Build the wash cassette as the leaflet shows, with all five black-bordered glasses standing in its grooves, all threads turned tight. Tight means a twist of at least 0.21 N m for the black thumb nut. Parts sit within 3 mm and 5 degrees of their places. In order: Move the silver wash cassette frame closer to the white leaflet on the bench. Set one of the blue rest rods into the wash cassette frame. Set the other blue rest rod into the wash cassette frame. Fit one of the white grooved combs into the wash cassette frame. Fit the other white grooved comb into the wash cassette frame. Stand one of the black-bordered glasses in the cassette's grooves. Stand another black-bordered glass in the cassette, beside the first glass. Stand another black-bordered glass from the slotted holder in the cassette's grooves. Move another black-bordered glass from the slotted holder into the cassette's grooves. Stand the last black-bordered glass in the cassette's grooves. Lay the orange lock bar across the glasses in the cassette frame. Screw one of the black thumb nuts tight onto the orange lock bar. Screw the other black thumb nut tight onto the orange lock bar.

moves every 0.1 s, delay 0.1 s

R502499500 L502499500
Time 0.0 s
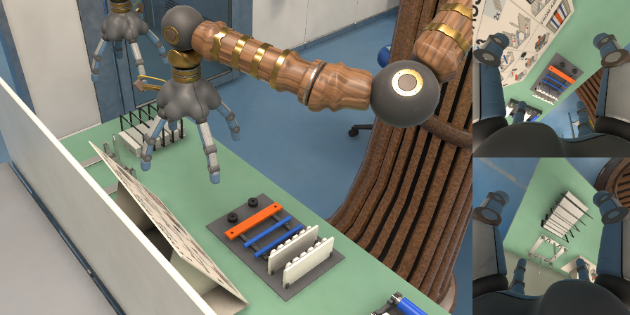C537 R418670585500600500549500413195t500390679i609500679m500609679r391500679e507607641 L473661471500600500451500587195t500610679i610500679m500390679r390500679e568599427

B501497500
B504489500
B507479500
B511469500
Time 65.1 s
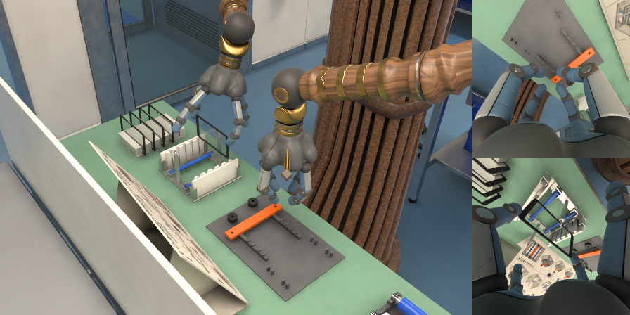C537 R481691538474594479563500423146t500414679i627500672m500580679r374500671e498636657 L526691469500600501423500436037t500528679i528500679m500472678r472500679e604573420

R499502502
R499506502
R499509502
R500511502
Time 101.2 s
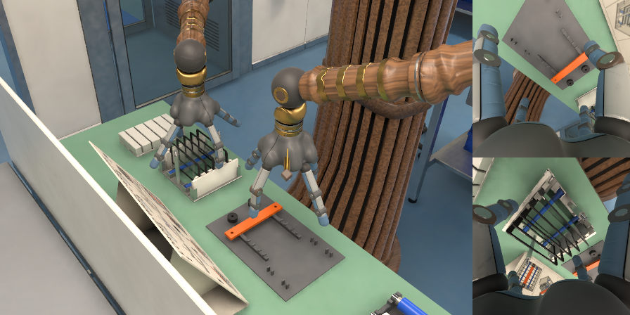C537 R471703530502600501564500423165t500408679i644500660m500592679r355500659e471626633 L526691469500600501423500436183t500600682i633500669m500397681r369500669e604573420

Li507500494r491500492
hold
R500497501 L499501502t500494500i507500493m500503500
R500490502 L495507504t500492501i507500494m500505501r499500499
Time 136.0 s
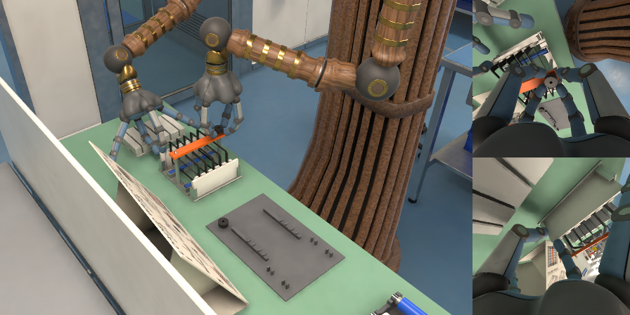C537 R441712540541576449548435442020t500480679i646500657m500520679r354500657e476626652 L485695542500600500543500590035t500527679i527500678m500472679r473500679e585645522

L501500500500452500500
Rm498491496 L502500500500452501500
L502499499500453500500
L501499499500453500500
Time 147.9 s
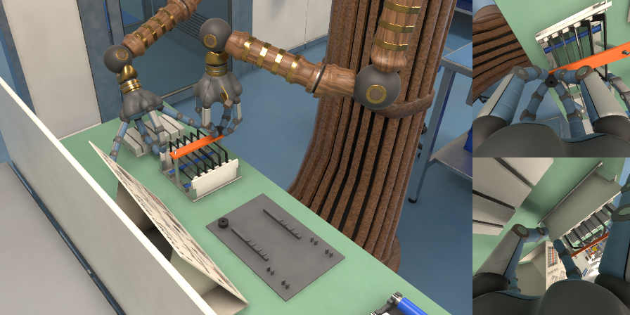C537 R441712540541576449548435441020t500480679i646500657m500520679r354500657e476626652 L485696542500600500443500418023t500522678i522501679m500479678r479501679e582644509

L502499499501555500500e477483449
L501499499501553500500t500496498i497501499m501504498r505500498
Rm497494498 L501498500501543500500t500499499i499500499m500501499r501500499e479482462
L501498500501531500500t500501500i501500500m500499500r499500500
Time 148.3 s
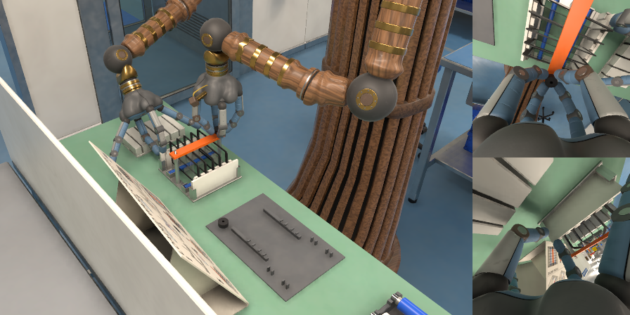C537 R441712540541576449548435441020t500480679i646500657m500520678r354500657e476626652 L485696542500600499401500487023t500522678i522501679m500479678r479501678e572637487

L502499500501517500500t500501500i501500500m500499500r499500500
L502499499501502500500t500502500i502500500m500498500r498500500
Rm498494498 L501499499501486500500t500502500i502500500m500497500r497500500e499498497
L501499500500472500500t500503500i503500500m500496500r496500500
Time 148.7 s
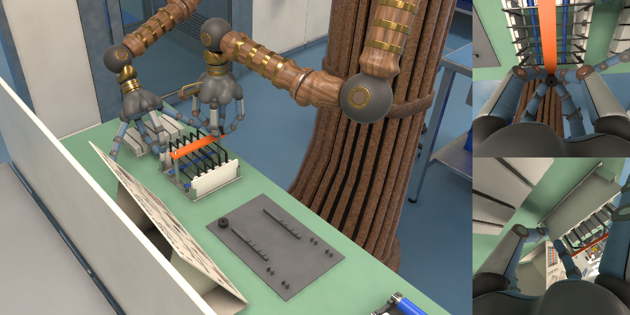C537 R441712540541576449548435441020t500480679i646500657m500520679r354500657e476626652 L485695542500600500401500515027t500524679i524500679m500478678r477501679e568633480

L501500499500459500500r497500500
R502503500 L502500500500449500500i502500500r497500500
Rm499494497 L501500500500446500500t500501500i502500500m500498500r498499500e525521549
L501500500500445500500
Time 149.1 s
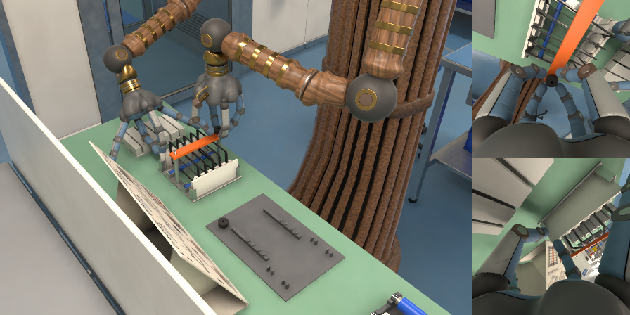C537 R441712540541576449548435441020t500480679i646500657m499520679r354500657e476626652 L485695542500600501409500458033t500527679i526500679m500474678r474501679e574638489

R502502499 L502500500499445500500e519514554
L501500499499445500500m500499501
R501503500m500494497 L502500500499447500500
R501503500 L502499499499449500500
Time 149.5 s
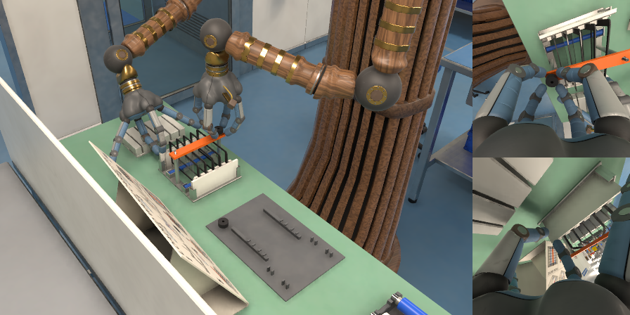C537 R441712540541576449548435441020t500480679i646500657m499520679r354500657e476626652 L485695542500600501470501405035t500527679i528500679m500472678r472500679e583644511

Rm500494497 L502499500499451500500
L501500499500452500500
Rm500493498 L502500500500453500500
L502500499500453500500
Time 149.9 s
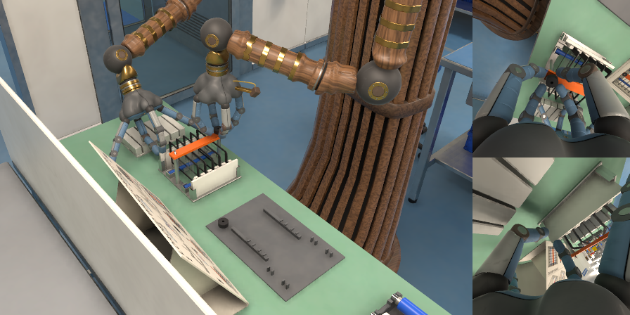C537 R441712540541576449548435442021t500480679i646500657m499520679r354500657e476626651 L485695542499600500544501410036t500528679i528500679m500472679r472500679e585645518

Rm500493498 L502499500500453500500
L501499500501452500500
Rm501493497 L501500500501452500500
L502500499500453500500
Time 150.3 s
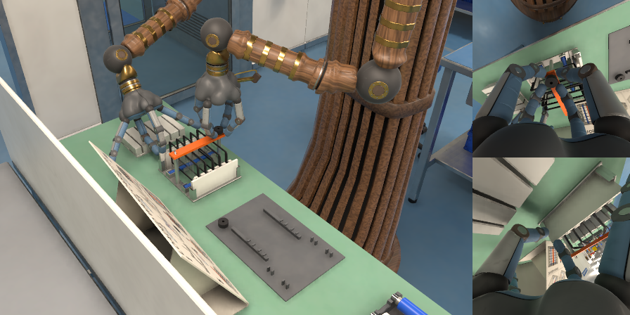C537 R441712540541576449548435442020t500480679i646500657m499520679r354500657e476626652 L485695542499600500592501462036t500528679i528500679m500472679r472500679e585645519

L502499500500453500500
L502499500500452500500
L501500499501452500500
L501500499501453500500
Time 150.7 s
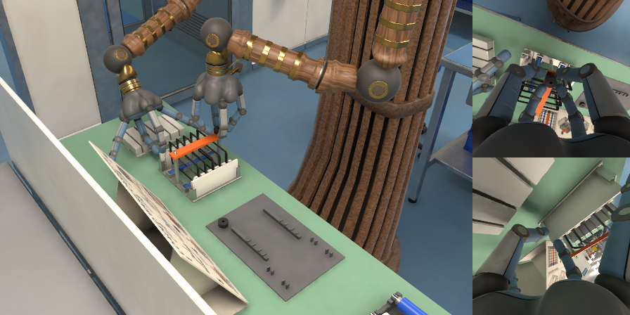C537 R441712540541576449548435441020t500480679i646500657m500520679r354500657e476626652 L485695542500600500594500533036t500528679i528500679m500472679r472500679e585645520

Rm500493496 L502499499500453500500e500501508
L502499500500452500500
L501500499500452500500
L501500500500453500500
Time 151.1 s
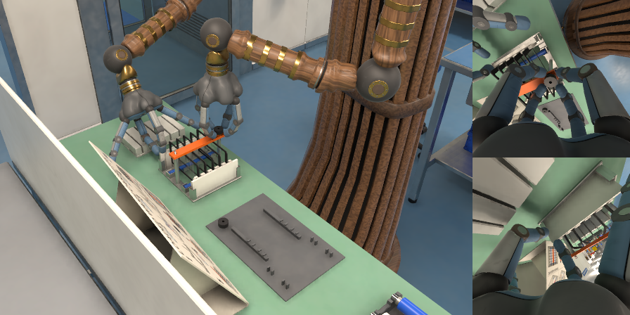C537 R441712540541576449548435441020t500480679i646500657m500520679r354500657e476626652 L485695542500600500548500588036t500528679i528500679m500472679r472500679e585646521

L502499500500453500500
Rm500493497 L502499500500452500500
L501500499500452500500
L501500500500453501500
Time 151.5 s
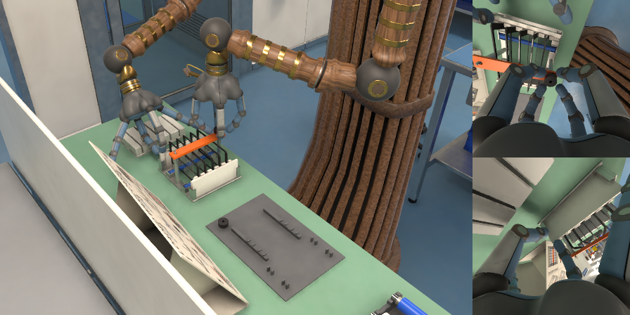C537 R441712540541576449548435441020t500480679i646500657m500520678r354500657e476626652 L485695542500600500478500598036t500528679i528500679m500472679r472500679e585646522

L502500500500455501500t500496500i496500500m500505500r504500500
Rm500493498 L502499499501461500500t500490500i490500500m500510500r509500500
L501499499501471500500t500493500i494500500m500507499r506500500
L501500499500485500500t500497498i495500497m500506497r505500497
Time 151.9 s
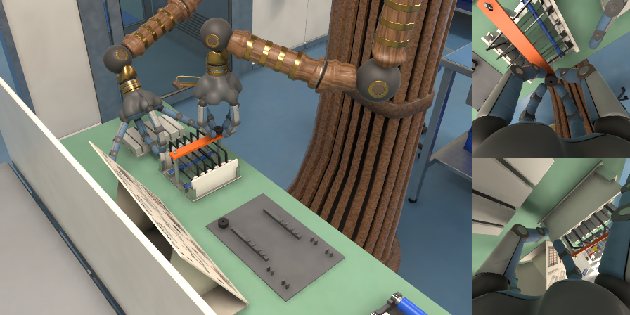C537 R441712540541576449548435441020t500480679i646500657m500520678r354500657e476626652 L485695542500600500422500563028t500524679i524500679m500476680r475500679e585646521

Lt500496496i492500495m500507495r506500496
Lt500497497i495499496m500504497r503500497
Lt500498498i496499498r502500499
L502498500500503500500t500496498i493499497m500506497r505500498
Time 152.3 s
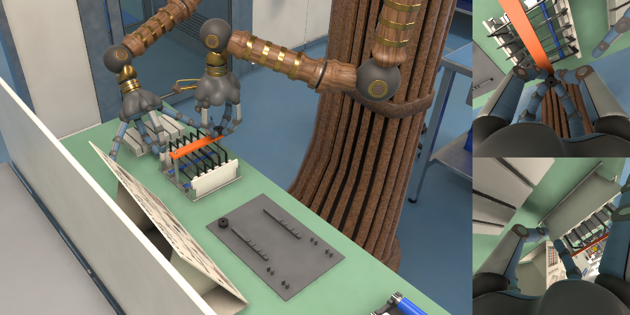C537 R441712540541576449548435441020t500480679i646500657m500520679r354500657e476626652 L485696542500600500415500552023t500522678i522501678m500479678r479500677e585646521

L502498500500510500500t500490495i486499492m500513493r512500494
L501499500500520500500t500486493i480500488m500519489r517500490e500500505
Rm499492497 L501499500500533500500
L502498500500542501500t500486492i478501487m501521487r519500488
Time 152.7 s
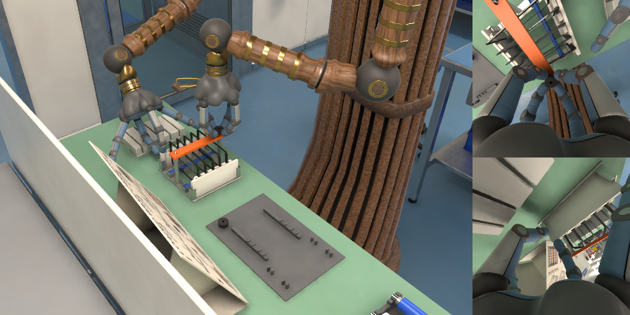C537 R441712540541576449548435441020t500480679i646500657m501520679r354500657e476626652 L485696542500600500424500565022t500521678i521500677m500479678r480500677e585646522

L502498500500546501500t500484490i475501485m501524485r522500486e500500503
L501498499500547500500t500482489i472501483m501527483r524500485
Rm498493497 L501498500500550500500i472501482
L501498500500549500500i473501483
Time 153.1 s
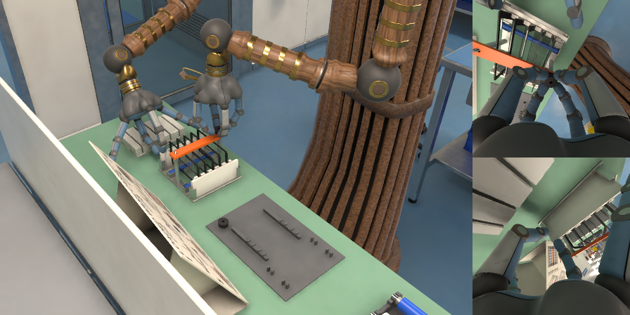C537 R441712540541576449548435441020t500480679i646500657m501520679r354500657e476626652 L485696542500600500479500598021t500520677i521500677m500480677r481500676e586646522

Rm498493496 L501498500500547500500
L501498500500547500500
L502498500500547500500
L502498500500547500500
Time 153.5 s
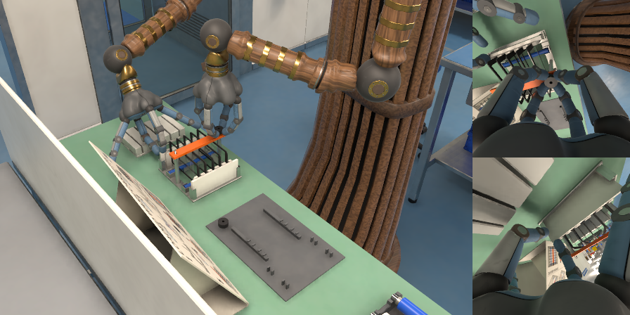C537 R441712540541576449548435441020t500480679i646500657m500520679r354500657e476626652 L485696542500600500550500587021t500520677i521500677m500480677r481500676e585645521

L502498500500547500500
L502498500500547500500e500500503
L502498500500546500500
Rm497493497 L502498500500546500500
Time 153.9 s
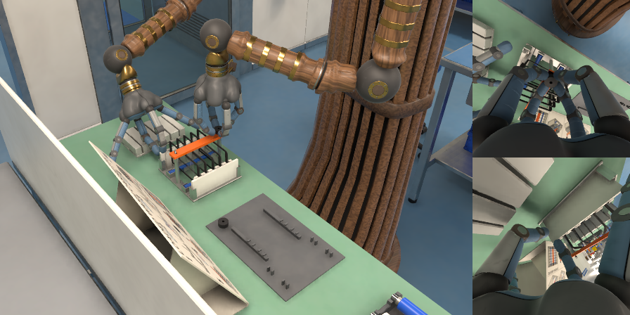C537 R441712540541576449548435442020t500480679i646500657m501520678r354500657e476626652 L485696542500600500595500532021t500520677i521500677m500480677r481500676e585645520

L502498500500547500500e500500503
L502498499500547500500
L502498500500547500500e500500503
L502498500500546501500
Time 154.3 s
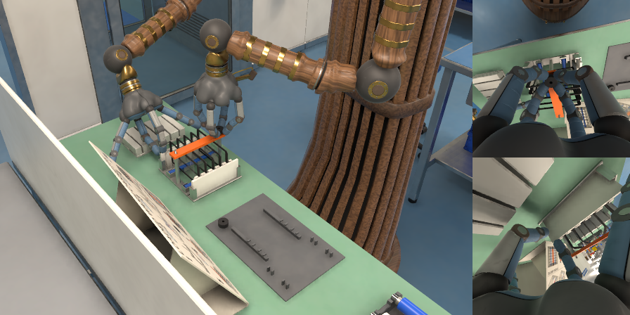C537 R441712540541576449548435442020t500480679i646500657m501520678r354500657e476626652 L485696542500600500593500463021t500520677i521500677m500480677r481500676e585645520

Rm497493498 L502498499500539500500e500500501
L502498499500531500500
Rm496492498 L502498500500527500500e500500504
L502498500500526500500
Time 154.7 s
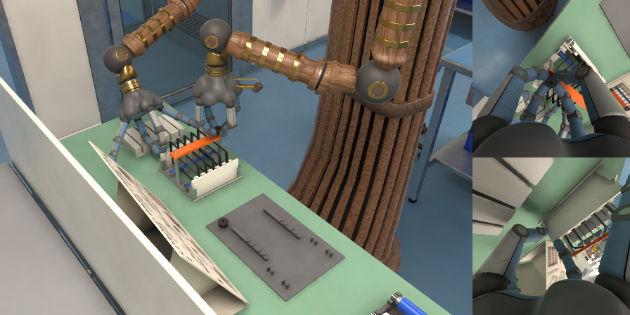C537 R441712540541576449548435442020t500480679i646500657m501520679r354500657e476626652 L485696542500600500556500417021t500520677i521500677m500480677r480500676e585645519

Rm496492497 L502498499500526500500
L502498499500526501500e499500499
Rm496492496 L502498499500526501500
L502498499500526500500t500486492i478502487m503520488r518498490
